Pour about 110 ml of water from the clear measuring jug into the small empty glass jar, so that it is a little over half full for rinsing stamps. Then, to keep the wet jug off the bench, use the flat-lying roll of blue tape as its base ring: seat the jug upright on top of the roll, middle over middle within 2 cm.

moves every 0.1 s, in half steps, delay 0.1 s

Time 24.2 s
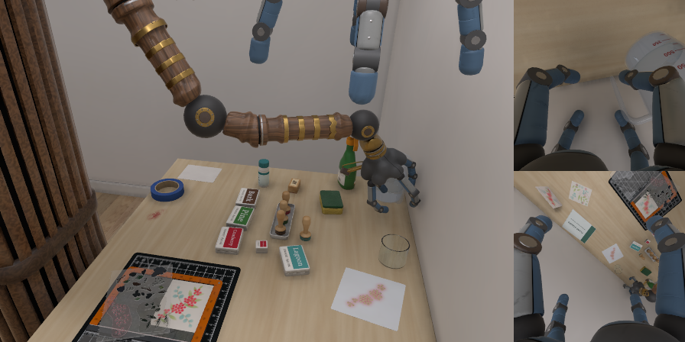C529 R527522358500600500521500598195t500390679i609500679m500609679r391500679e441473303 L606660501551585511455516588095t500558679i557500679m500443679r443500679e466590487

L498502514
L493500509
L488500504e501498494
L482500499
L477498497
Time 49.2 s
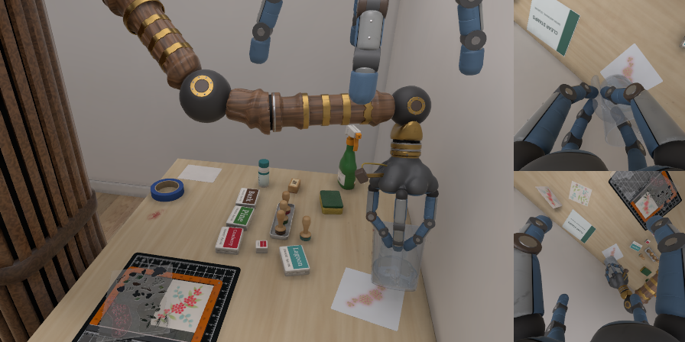C529 R527522358500600500521500598195t500390679i609500679m500609679r391500679e441473303 L574633414497593462407511535014t500516678i516500678m500482679r456500678e472564449

Lt503479487
Lt503479487
L496492503502500500500t503479487
L494482501506500499500t503479487
L492472499508500497500t503479487m504538471e502484486
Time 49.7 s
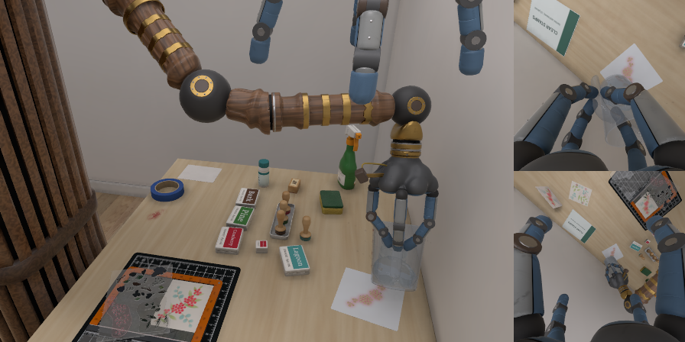C529 R527522358500600500521500598195t500390679i609500679m500609679r391500679e441473303 L574632414496593463407511535014t500516678i516500678m500482679r456500678e472564449

L487464496512500496500t503479487
L485458492517498495500t503479487
L483456493521498495500t503479487
L477460495523498494500t503479487
L470466505527496494500t503479487
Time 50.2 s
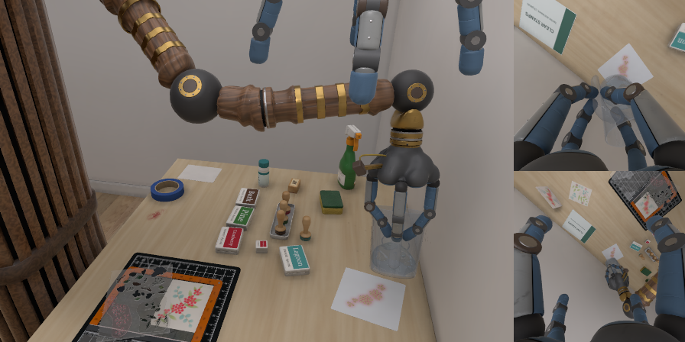C529 R527522358500600500521500598195t500390679i609500679m500609679r391500679e441473303 L571624412500597475407509536014t500516678i516500678m500482679r456500678e467562444

L463476512531494493500t503479487
L461490520533490493500t503479487
L458506527534486495500t503479487
L457516535534482495500t503479487
L454518545530478495500t503479487
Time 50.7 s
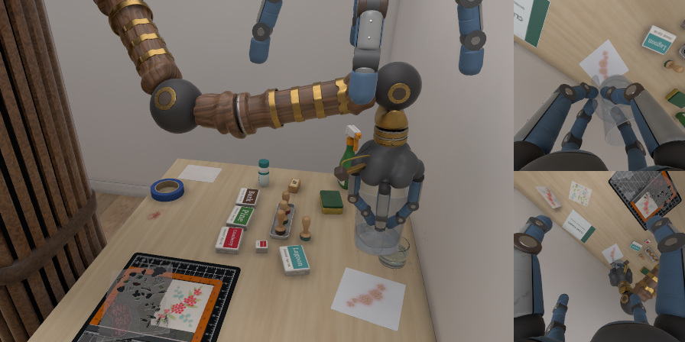C529 R527522358500600500521500598195t500390679i609500679m500609679r391500679e441473303 L562620416506600503405505530014t500516678i516500678m500482679r456499678e457567441

L451514562522474499500t503479487e471526507
L449506575512470500500t503479487
L446502583506466501500t503479487r531499486
L448498583502464502500t503479487e471522509
L452496580502462502500t503479487e467500485
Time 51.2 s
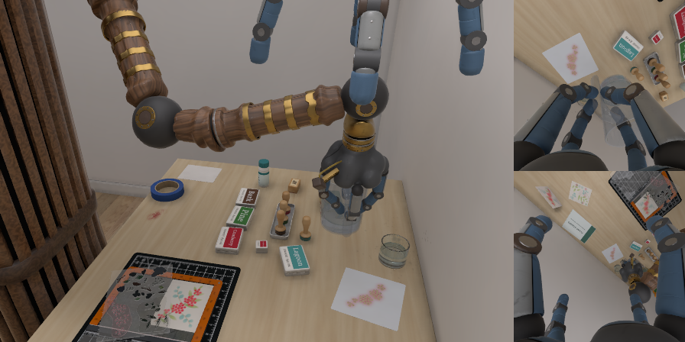C529 R527522358500600500521500598195t500390679i609500679m500609679r391500679e441473303 L548623436504598520400504501014t500516678i516500678m500482679r456500678e444579445

L453496576502462502500t503479487e469482466
L452498572502464502500t503479487e472476462
L452498572504464501500t503479487e478472461
L454498572504462501500t503479487e484466460
L455498574502462502500t503479487e492460459
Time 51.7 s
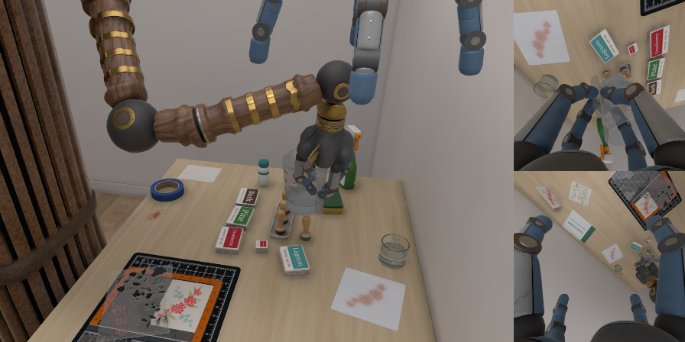C529 R527522357500600500521500598195t500390679i609500679m500609679r391500679e441473303 L535623456497598520406504466014t500516678i516500678m500482679r456500678e434574436

L455498574503464504500t503479487e498454458
L453498574503464504500t503479487e503446455
L451498574504462501500t503479487e505460469
L449498573504462501500t503479487e509470478
L449498573502464502500t503479487e517462477
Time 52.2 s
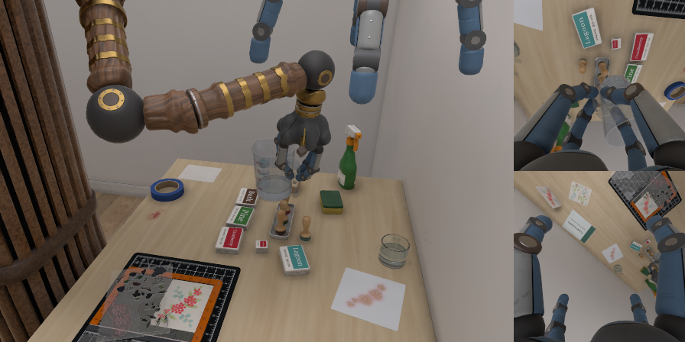C529 R527522358500600500521500598195t500390679i609500679m500609679r391500679e441473303 L524623474491598517422503438014t500516678i516500678m500482679r456499678e432565428

L447498573502464502500t503479487e518472485
L443498576503464504500t503479487
L439498578503464504500t503479487
L437498577500464502500t503479487
L435498577500462502500t503479487r531499486e528486500
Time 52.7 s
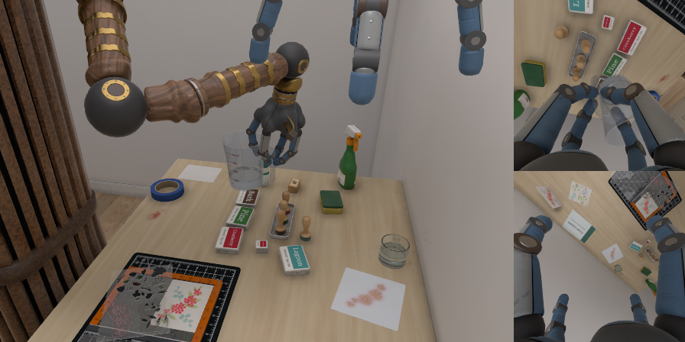C529 R527522358500600500521500598195t500390679i609500679m500609679r391500679e441473303 L508623494485598513447503415014t500516678i516500678m500482679r456500678e434561425

L431498577502464502500t503479487e543462491
L427498576503464504500t503479487e544472497
L423498575503464504500t503479487
L420498573501466504500t503479487
L420498573500468502500t503479487
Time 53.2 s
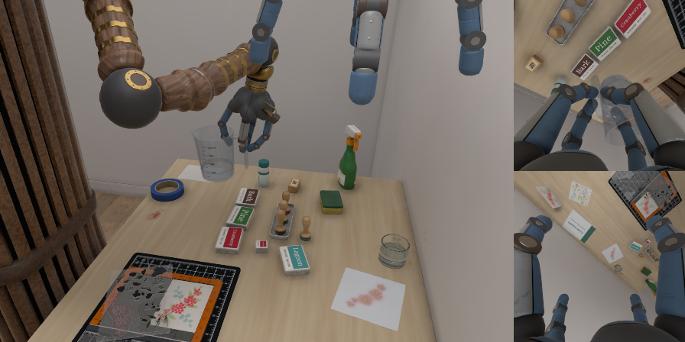C529 R527522358500600500521500598195t500390679i609500679m500609679r391500679e441473303 L487624516482598506484503401014t500516678i516500678m500482679r456500678e444558426

L418498571500468502500t503479487
L413498568501470504500t503479487
L413498566501472504500t503479487e552508533
L413504564501472504500t503480487e572494535
L414514558501474504500t503479487e563504543
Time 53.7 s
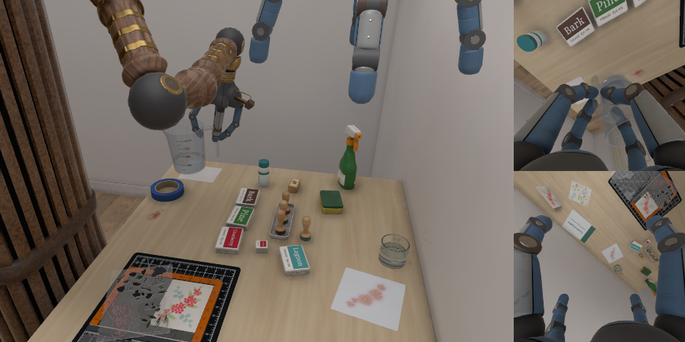C529 R527522358500600500521500598195t500390679i609500679m500609679r391500679e441473303 L466624533481598501510503401014t500516678i516500678m500482679r456500678e453561433

L421530553500476502500t503479487m504539471e538526549
L432546547500480502500t503480487
L449556538501482504500t504480487
L466560528501486504500t504480487
L480556515500490502500t504479487
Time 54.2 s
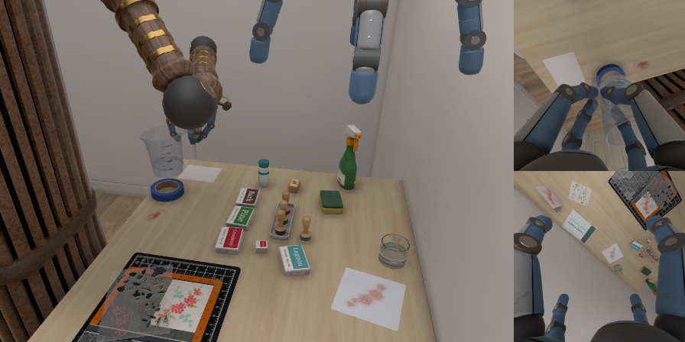C529 R527522358500600500521500598195t500390679i609500679m500609679r391500679e441473303 L446634546481598496532503405014t500516678i516500678m500482679r456500678e464567446

L491548507t504479487
L497538505500498502500t504480487
L498528502t504480487
L498518502t504480487
L496510503t504480487
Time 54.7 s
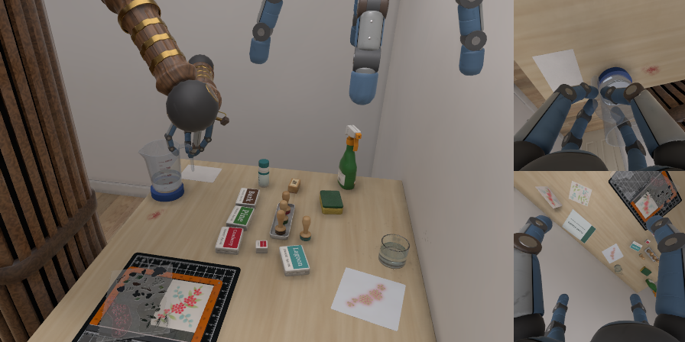C529 R527522358500600500521500598195t500390679i609500679m500609679r391500679e441473303 L444648548481598496537503407014t500516678i516500678m500482679r456500678e465570449

Lt504480487
Lt504480488m504539470
L498500502t504480488
Lt504480488r530499487
Lt504480487
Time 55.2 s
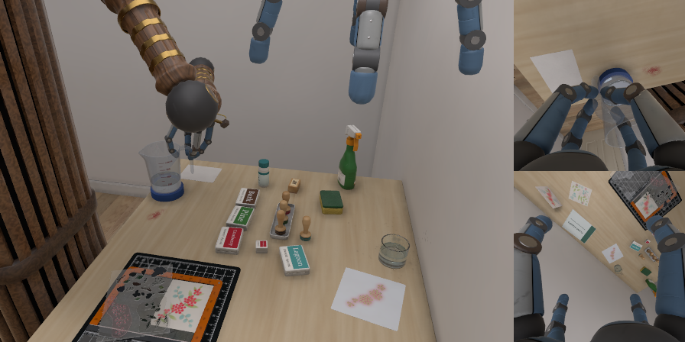C529 R527522358500600500521500598195t500390679i609500679m500609679r391500679e441473303 L444648548480598496537503407014t500516678i516500678m500482679r456500678e465570449

Lt504480487
Lt504480488
Lt504480488
Lt504480488
Lt504480488
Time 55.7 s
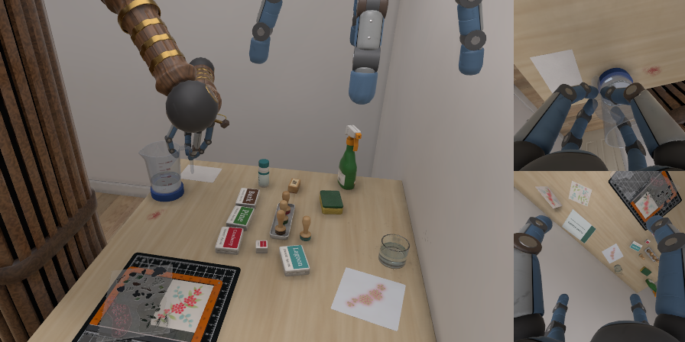C529 R527522358500600500521500598195t500390679i609500679m500609679r391500679e441473303 L444648548480598495536503407014t500516678i516500678m500482679r456500678e465570449

Lt504480488
Lt504480488
Lt504480488
Lt504480488
Lt504480488
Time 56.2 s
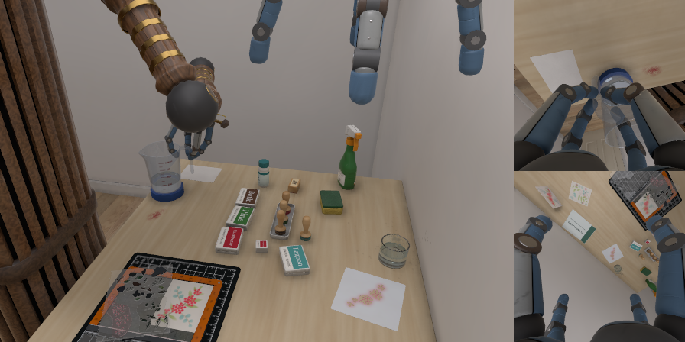C529 R527522358500600500521500598195t500390679i609500679m500609679r391500679e441473303 L444648548480598495536503407014t500516678i516500678m500482679r456500678e465570449

Lt504480488
Lt504480488
Lt504480488
Lt504480488
Lt504480488
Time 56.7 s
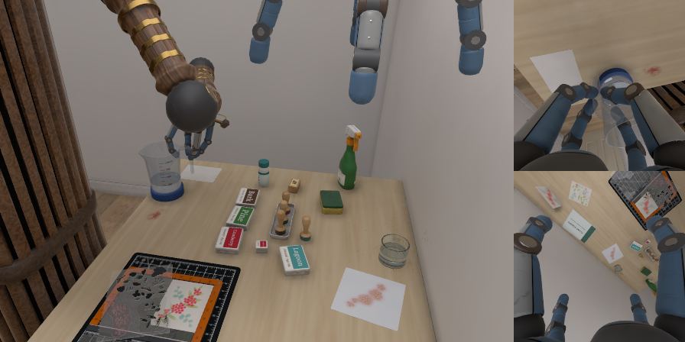C529 R527522358500600500521500598195t500390679i609500679m500609679r391500679e441473303 L444648548480598495536503407014t500516678i516500678m500482679r456500678e465570449

L498502502t503483490i468497477m503535476r526499490
Lt501493496i485499492m502516491r511500496
Lt500501500i500500501m500499500r500500501
Lt500501500i501500500r499500500
Lt500501500i501500500m500499500r499500500
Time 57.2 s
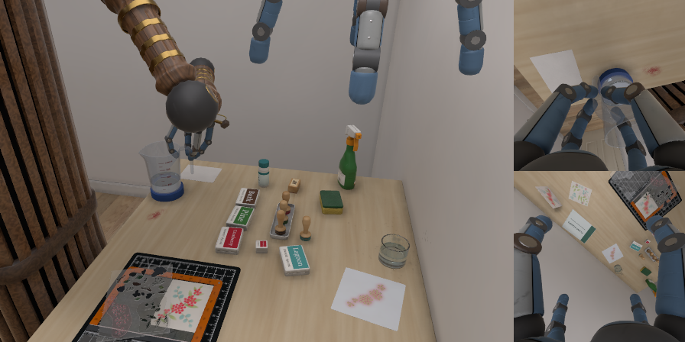C529 R527522358500600500521500598195t500390679i609500679m500609679r391500679e441473303 L444649548480598495536503407018t500518679i517500680m500480680r454500679e465570449

Lt500502499i502500499m500499499r499500499
Lt500505499i504500499m500496499r496500499
Lt500516500i517500499m500485499r489500500
Lt500519501i521500500m500481500r484500501
Lt500520501i522500501m500479500r482500501
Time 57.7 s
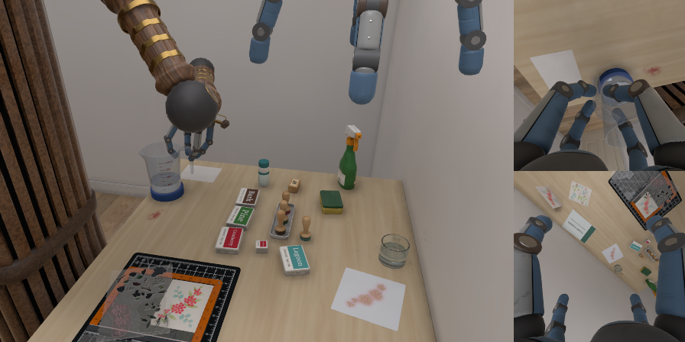C529 R527522358500600500521500598195t500390679i609500679m500609679r391500679e441473303 L444649548480598496536503407038t500529678i527500678m500472679r447500678e465570449

Lt500518500i519500501m500481500r482500500
Lt500517500i518500500m500482500r482500500
Lt500517500i518500500m500482500r482500500
Lt500517500i519500500m500482500r482500500
Lt500514500i516500500m500484500r486500500
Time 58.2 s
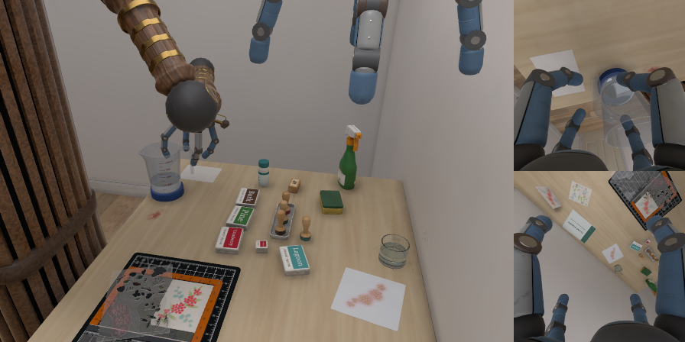C529 R527522358500600500521500598195t500390679i609500679m500609679r391500679e441473303 L444649548480598496536503407090t500555679i554500679m500446679r422500679e465570449

Lt500509500i510500500m500490500r493500500
Lr499500500
Lr502500500
Lr504500500
L498498502r505500500
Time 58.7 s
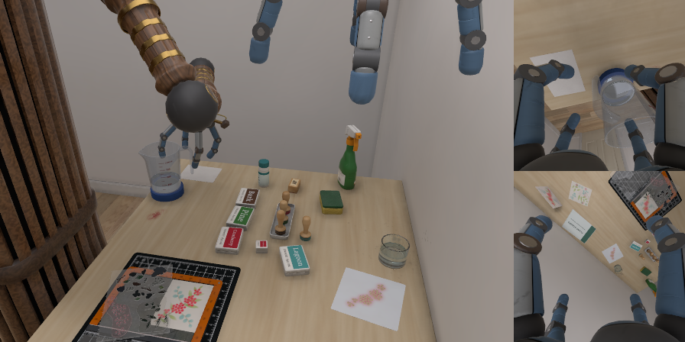C529 R527522358500600500521500598195t500390679i609500679m500609679r391500679e441473303 L444649548480598496536503407119t500570679i569500679m500431679r411500679e465570449

Lr505500500
Lr505500500
L499498504r505500500
L496492503r505500500
L494482501r505500500
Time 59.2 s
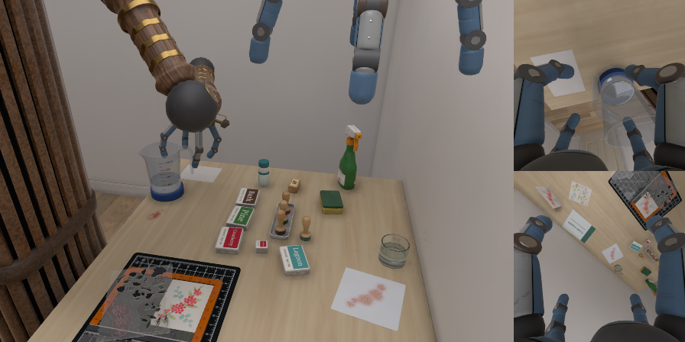C529 R527522358500600500521500598195t500390679i609500679m500609679r391500679e441473303 L444648548480598496536503407119t500570679i569500679m500431679r418500679e465570449

L494470501r504500500e497498496
L496460501r504500500
L496448503r505500500
L499438504r505500500
L501436504498500500500r505500500
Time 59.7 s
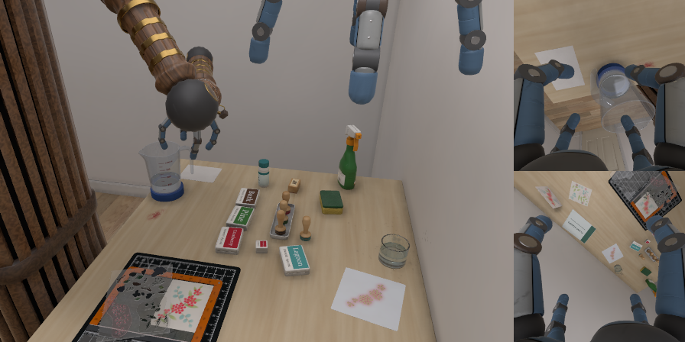C529 R527522358500600500521500598195t500390679i609500679m500609679r391500679e441473303 L443637548480598496536503407119t500570679i569500679m500431679r425500679e466568448

L500440502r505500500e541468506
L498448502e550460507
L501456504e543464505
L501468504e537468504
L501480504e531470503
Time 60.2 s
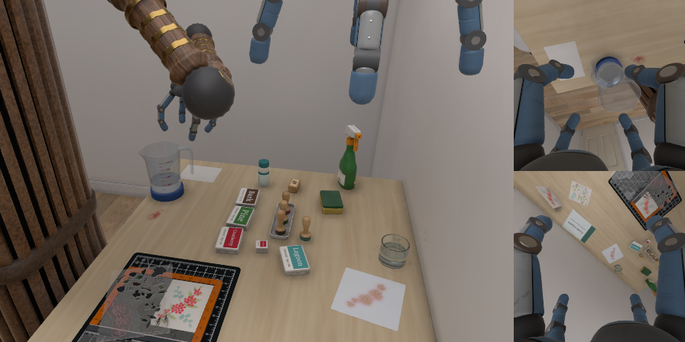C529 R527522358500600500521500598195t500390679i609500679m500609679r391500679e441473303 L444623548480598495536503407119t500570679i569500679m500431679r430500679e475562450

L499492504e518480501
L499498504
hold
L498500502
hold
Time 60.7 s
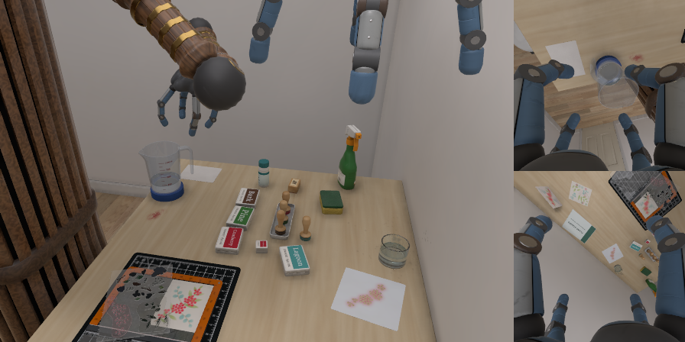C529 R527522358500600500521500598195t500390679i609500679m500609679r391500679e441473303 L444620548480598495536503407119t500570679i569500679m500431679r430500679e479558451

hold
hold
hold
hold
hold
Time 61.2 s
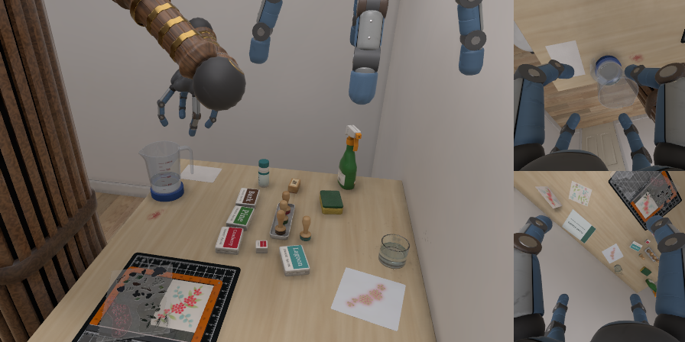C529 R527522358500600500521500598195t500390679i609500679m500609679r391500679e441473303 L444620548480598495536503407119t500570679i569500679m500431679r430500679e479558451

hold
hold
hold
hold
hold
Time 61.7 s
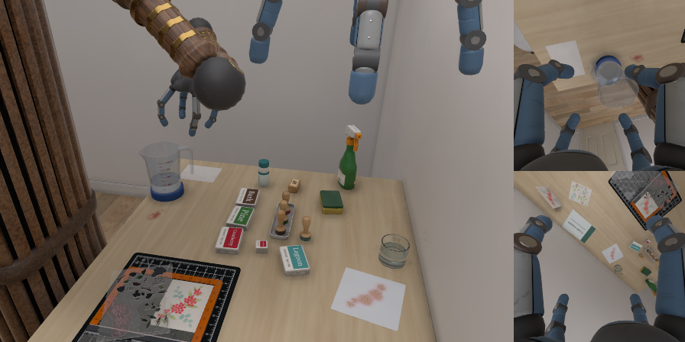C529 R527522358500600500521500598195t500390679i609500679m500609679r391500679e441473303 L444620548480598495536503407119t500570679i569500679m500431679r430500679e479558451

hold
hold
hold
hold
hold
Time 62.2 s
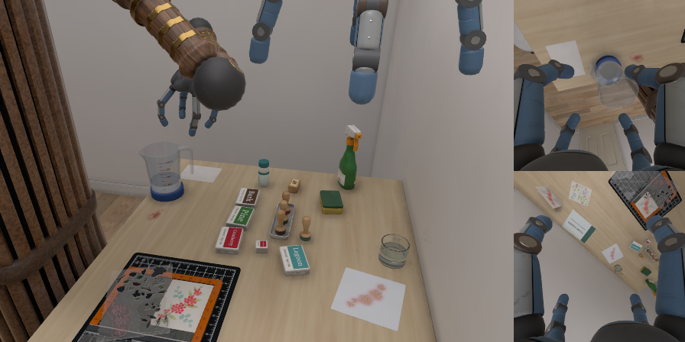C529 R527522358500600500521500598195t500390679i609500679m500609679r391500679e441473303 L444620548480598495536503407119t500570679i569500679m500431679r430500679e479558451

hold
hold
hold
hold
hold
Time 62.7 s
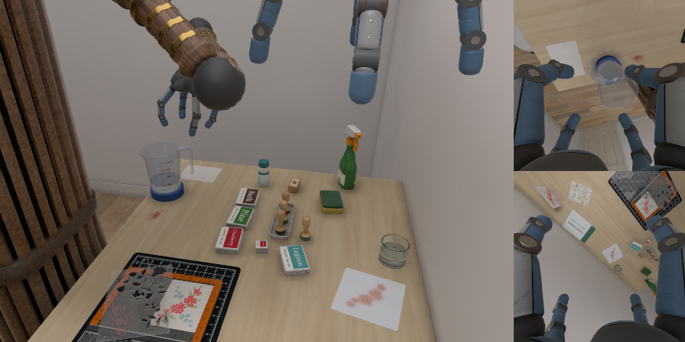C529 R527522358500600500521500598195t500390679i609500679m500609679r391500679e441473303 L444620548480598495536503407119t500570679i569500679m500431679r430500679e479558451

hold
hold
hold
hold
hold
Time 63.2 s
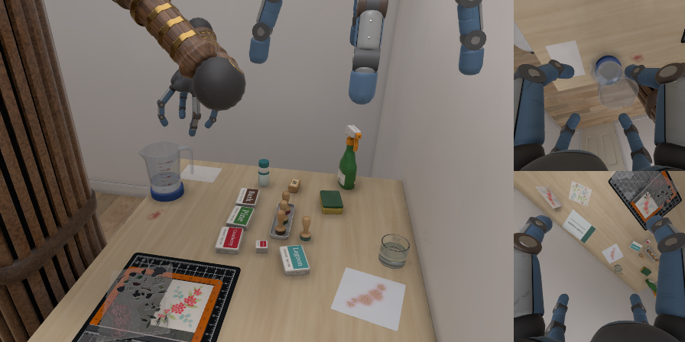C529 R527522358500600500521500598195t500390679i609500679m500609679r391500679e441473303 L444620548480598495536503407119t500570679i569500679m500431679r430500679e479558451

hold
hold
hold
hold
hold
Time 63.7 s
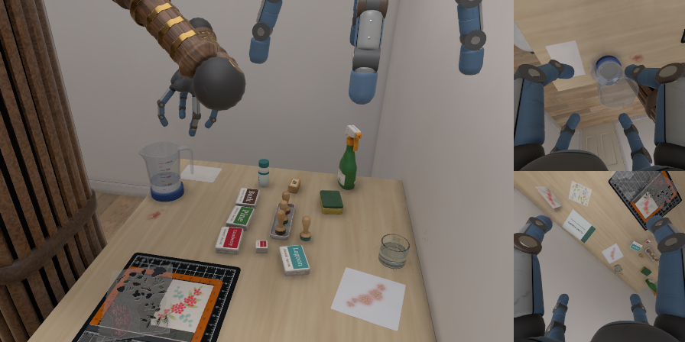C529 R527522358500600500521500598195t500390679i609500679m500609679r391500679e441473303 L444620548480598495536503407119t500570679i569500679m500431679r430500679e479558451

done
